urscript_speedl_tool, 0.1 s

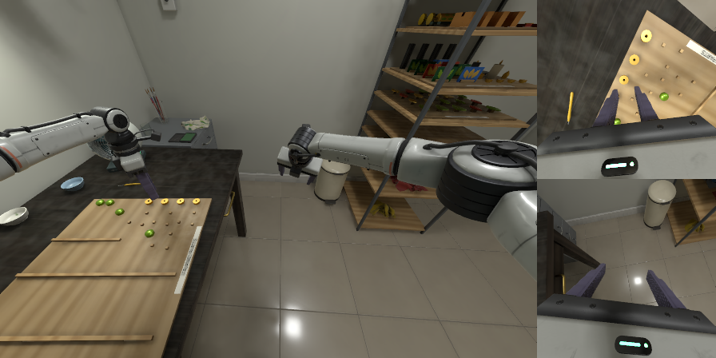R 104 440 525, 7 85 52, 93 14 -35, 96. L -405 443 444, 0 100 0, 58 0 -81, 38. Base. Camera 526, 0 65 76, 100 0 0

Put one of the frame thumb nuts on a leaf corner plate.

speedl(in_tool([0.000, 0.000, 0.000, 0.00, 0.00, 0.00]), a=5) # right
rq_move(64) # right
speedl(in_tool([0.024, -0.009, 0.008, 0.00, 0.00, 0.00]), a=5) # left
rq_move(180) # left
set_base([0.000, 0.000, 0.00])
